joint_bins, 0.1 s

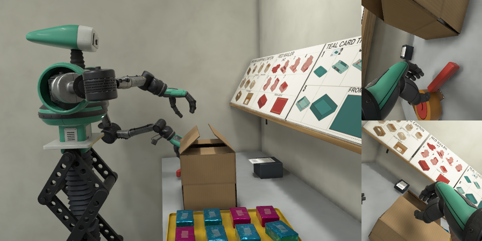R joints 93 55 -90 131 38 -67 79, 473 -76 358, 33 14 -93, 92 15 35, 34, tips 15 22 125, 21 71 125, 4 71 125, -12 72 121, -28 74 109. L joints 4 24 -24 112 2 -65 -9, 470 175 87, 24 37 -90, -84 55 0, 50, tips 15 -14 124, 21 -79 126, 4 -79 125, -13 -80 122, -28 -82 109. Torso joints 366. Base. Camera 426 -1361 503, 2 99 -14, 100 -3 -6

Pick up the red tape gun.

124 113 128 125 121 115 143 134 128 125 128 128 131 128 128 131 128 128 131 128 128 131 128 122 133 137 136 134 128 131 133 128 128 128 128 128 128 128 128 128 128 128 128 128 128 128 128 128 128 128
